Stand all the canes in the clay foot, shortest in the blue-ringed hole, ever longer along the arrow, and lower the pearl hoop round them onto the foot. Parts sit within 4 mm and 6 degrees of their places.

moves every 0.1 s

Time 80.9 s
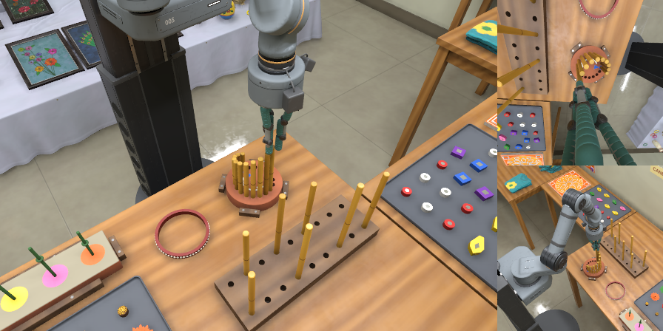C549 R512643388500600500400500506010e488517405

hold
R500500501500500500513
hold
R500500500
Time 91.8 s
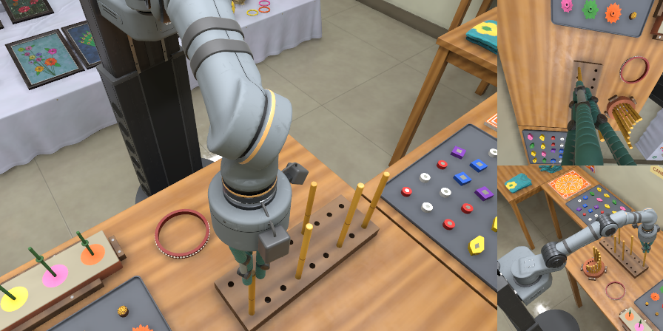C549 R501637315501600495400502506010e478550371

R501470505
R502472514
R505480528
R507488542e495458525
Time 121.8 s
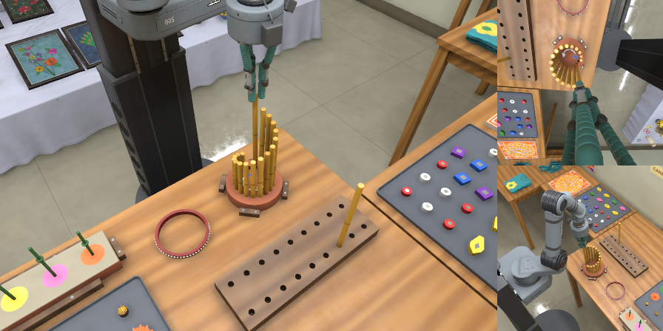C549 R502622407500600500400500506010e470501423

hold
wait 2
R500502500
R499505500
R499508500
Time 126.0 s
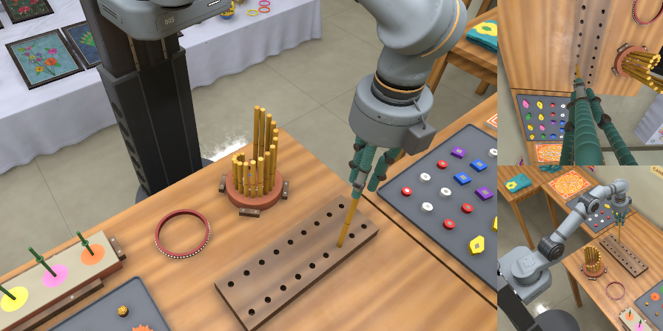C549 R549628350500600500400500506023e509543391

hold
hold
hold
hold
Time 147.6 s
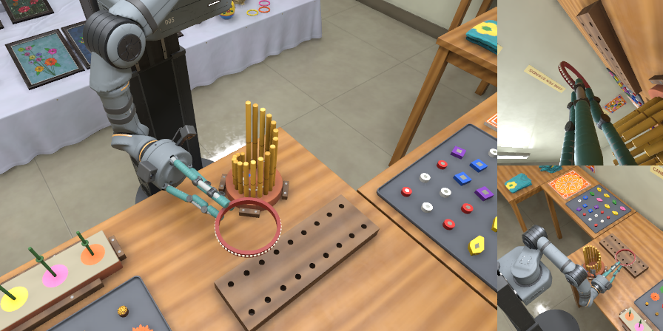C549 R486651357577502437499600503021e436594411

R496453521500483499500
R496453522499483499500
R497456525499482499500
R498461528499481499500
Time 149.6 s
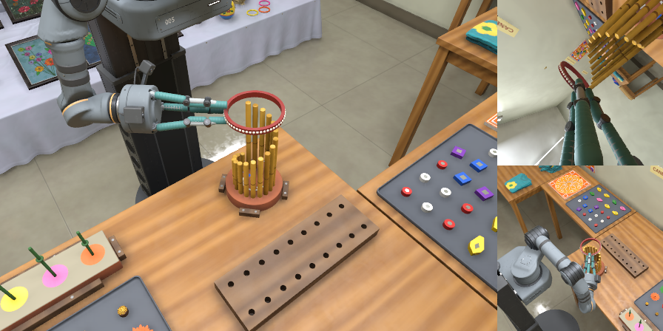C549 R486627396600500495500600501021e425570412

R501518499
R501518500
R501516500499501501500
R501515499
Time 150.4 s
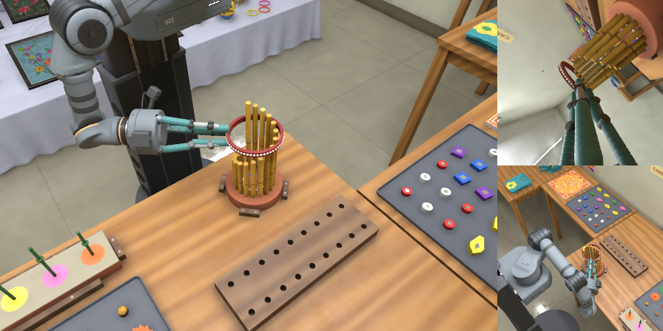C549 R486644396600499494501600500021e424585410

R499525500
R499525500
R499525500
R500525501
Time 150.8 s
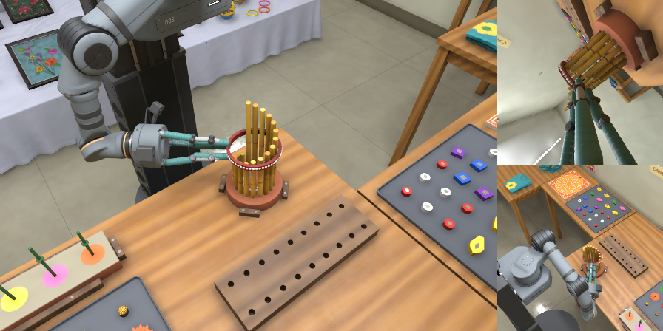C549 R486655396600499494501600500021e423596409

R500525501
R500525501e504525504
R500526500
R501527500501500503500
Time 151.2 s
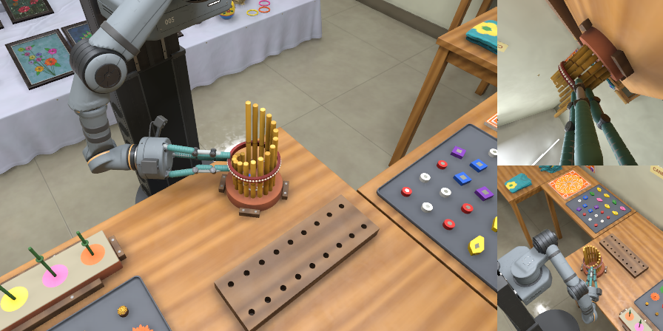C549 R486666396600500494500600500021e424608410

R500527499501500505500
R499522499500501507500
R500517500500501509500
R500513500500500508500
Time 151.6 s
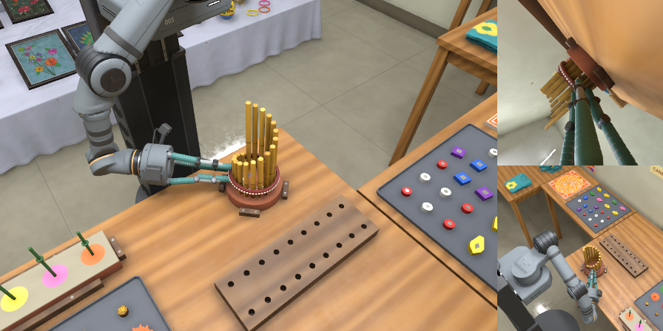C549 R486674396599510494490599501021e426611411

R500511500500500505500
R500507499
hold
hold
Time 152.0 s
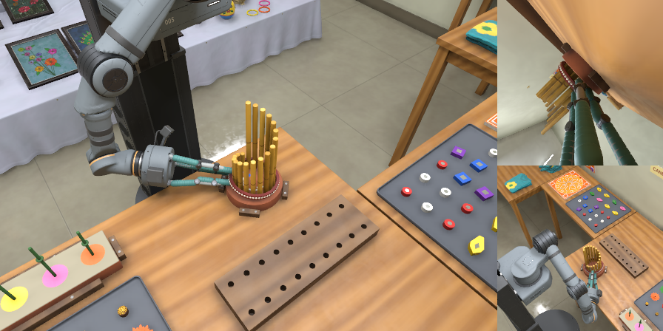C549 R486677396599513494487599501021e426611412

hold
hold
R500498500500500500515
R500497500500500500529
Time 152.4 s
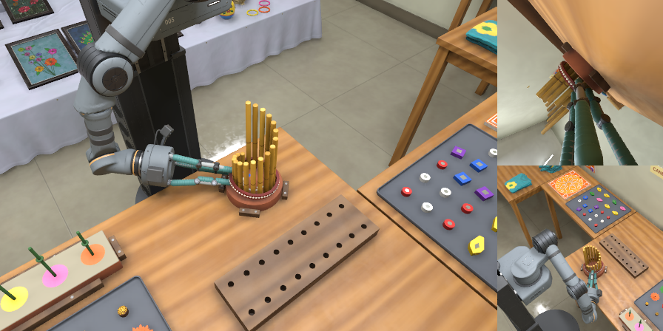C549 R486676396599513494487599501023e426611412

R500496500
R500496500500500500538
R500496500
R500497500
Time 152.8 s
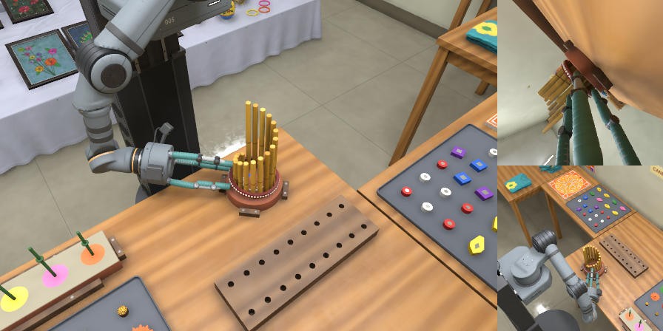C549 R486675396599513494487599501056e426609411

hold
R498499501
R491497501
R482494501
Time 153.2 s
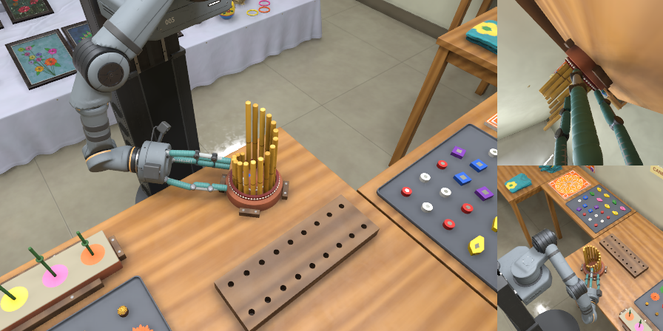C549 R483674396599513494487599501064e425608412

R471485502
R463478502e477485504
R463477502
R469481502
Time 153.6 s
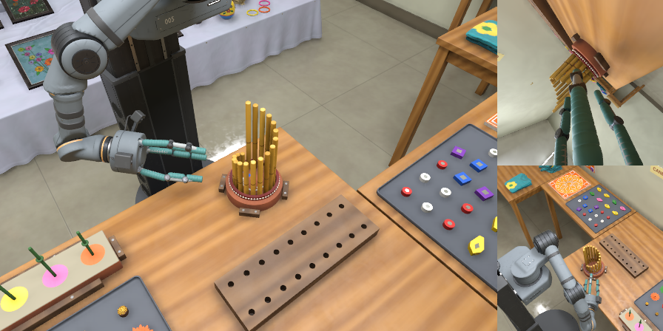C549 R469665397599514493486599501064e416601413

R483489501
R495496500
hold
hold
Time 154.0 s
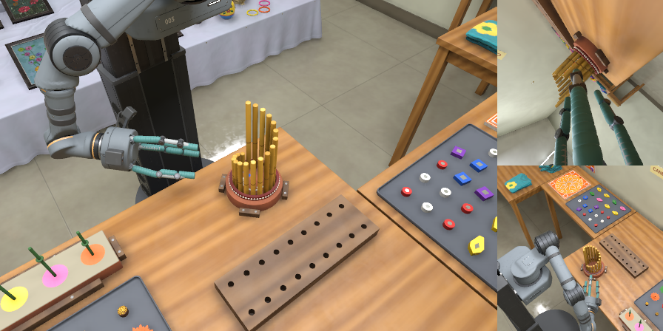C549 R466663397599513494487599501064e413599413

hold
hold
hold
hold
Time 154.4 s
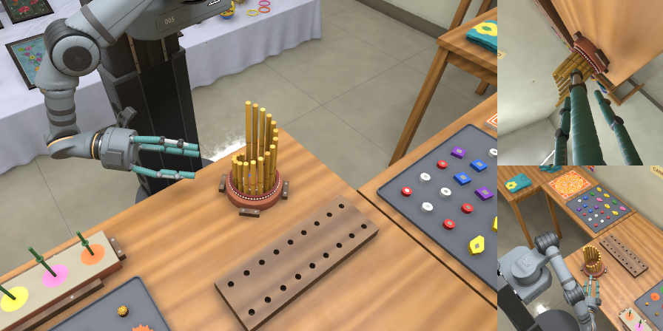C549 R466663397599513494487599501064e413599413

hold
hold
hold
hold
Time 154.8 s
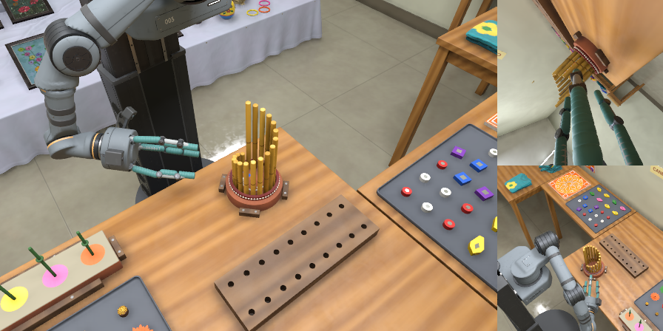C549 R466663397599513494487599501064e413599413

hold
hold
hold
hold
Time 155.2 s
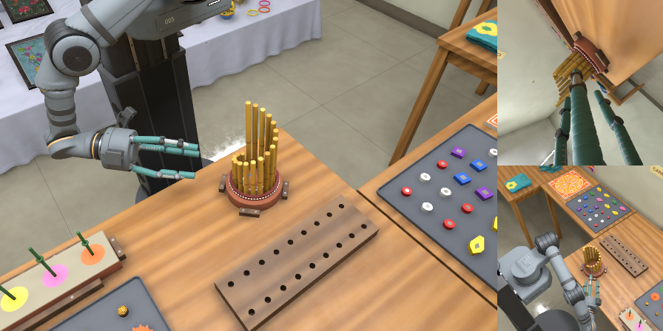C549 R466663397599513494487599501064e413599413

hold
hold
hold
hold
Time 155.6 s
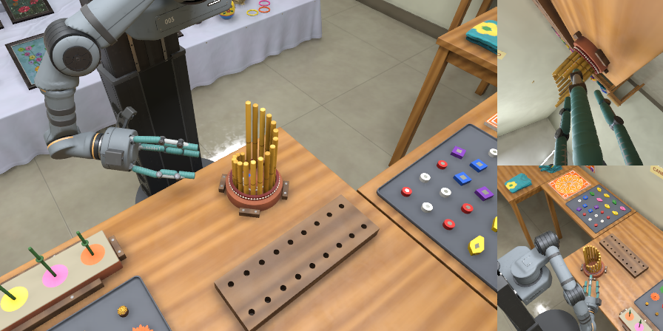C549 R466663397599513494487599501064e413599413

done
